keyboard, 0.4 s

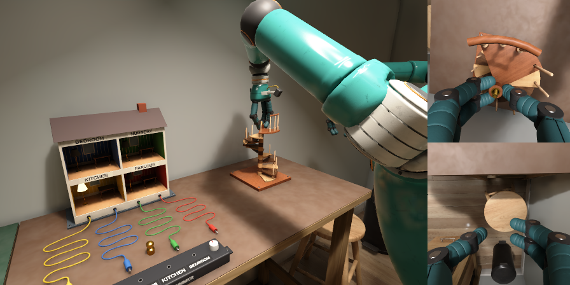R 518 245 939, 0 100 0, -57 0 82, 30, tips 0 -24 145, 12 23 146, -12 23 146. L 172 188 851, 6 100 -1, -74 4 -67, 7, tips 0 11 145, 12 -12 146, -12 -12 145. Base. Camera 1183, -1 29 96, 100 2 0

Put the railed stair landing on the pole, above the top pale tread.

L> a1 r2 z3 thumb 0 17 7 index 0 -15 6 middle 0 -11 3
